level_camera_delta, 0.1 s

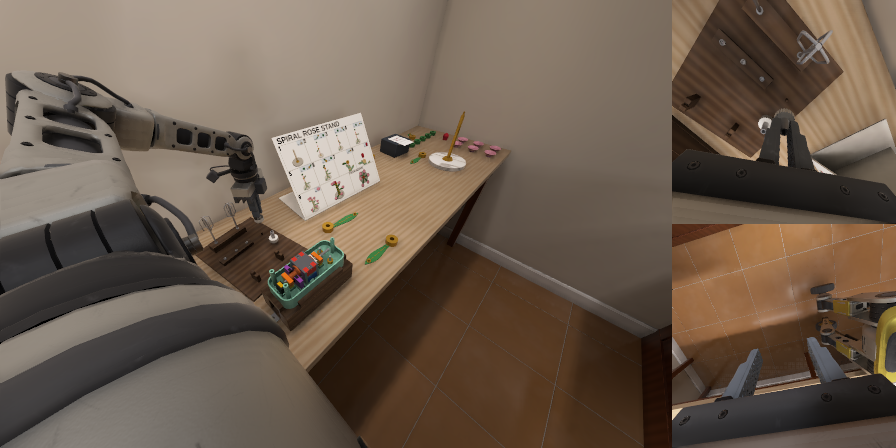R 346 204 -22, 0 100 0, -71 0 -71, 60. L -244 436 539, 0 100 1, 8 -1 100, 10. Base. Head 45 42. Camera 549, 0 67 74, 100 0 0

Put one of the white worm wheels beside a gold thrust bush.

R500500500 L537470473499515500490 B500500500 E499500
